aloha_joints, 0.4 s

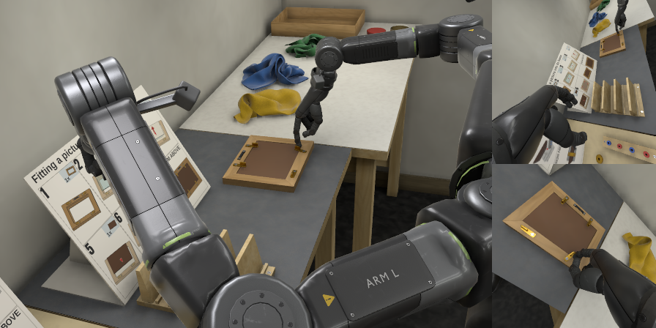R joints 81 71 -89 87 85 -69 10, 451 -444 56, -40 -5 -91, 91 11 -41, 0, tips 33 78 94, 29 110 121, 5 40 64, -10 38 59, -22 38 54. L joints 93 57 -60 89 101 -86 -14, 495 280 324, 0 0 -100, -66 75 0, 59, tips 15 -10 125, 24 -84 126, 7 -84 126, -10 -41 66, -21 -39 59. Torso joints 322. Base. Camera 40 801 754, 39 -77 -51, -90 -42 -6
[1.627, 0.996, -1.043, 1.545, 1.757, -1.504, -0.251, 0.62, 0.015, -0.010, 0.125, 0.024, -0.084, 0.126, 0.007, -0.084, 0.126, -0.010, -0.041, 0.066, -0.021, -0.039, 0.059, 1.421, 1.231, -1.545, 1.512, 1.483, -1.208, 0.171, 0.00, 0.033, 0.078, 0.094, 0.029, 0.110, 0.121, 0.005, 0.040, 0.064, -0.010, 0.038, 0.059, -0.022, 0.038, 0.054, 0.322, 0.000, 0.000, 0.000]

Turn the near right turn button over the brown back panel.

[1.626, 0.996, -1.043, 1.546, 1.758, -1.503, -0.251, 0.62, 0.015, -0.010, 0.125, 0.024, -0.083, 0.126, 0.007, -0.084, 0.126, -0.010, -0.041, 0.066, -0.022, -0.039, 0.059, 1.434, 1.222, -1.535, 1.525, 1.479, -1.232, 0.192, 0.00, 0.033, 0.078, 0.094, 0.029, 0.110, 0.122, 0.005, 0.040, 0.064, -0.010, 0.038, 0.058, -0.021, 0.037, 0.054, 0.322, 0.000, 0.000, 0.000]
